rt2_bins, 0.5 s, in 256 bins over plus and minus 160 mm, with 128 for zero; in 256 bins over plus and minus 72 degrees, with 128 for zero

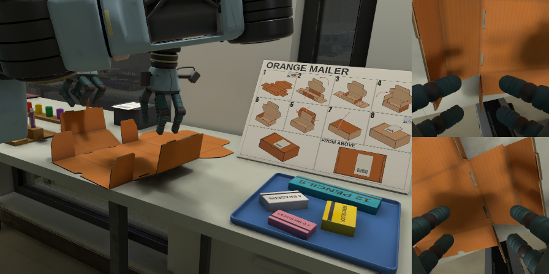R 424 -115 979, 1 7 -100, -41 -91 -7, 62, tips 19 -40 126, 19 39 126, -19 39 126, -19 -40 126. L 413 143 979, -9 -19 -98, -4 -98 20, 33, tips 19 25 109, 19 -25 109, -19 -25 110, -19 25 109. Base. Camera -158 -618 1174, 81 52 -27, 55 -83 5

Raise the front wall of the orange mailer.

0 131 177 104 122 129 53 93 128 127 128 128 129 128 128 128 128 128 128 128 74 98 121 116 145 129 179 128 128 128 128 128 128 128 128 128 128 128 128 128 128 128
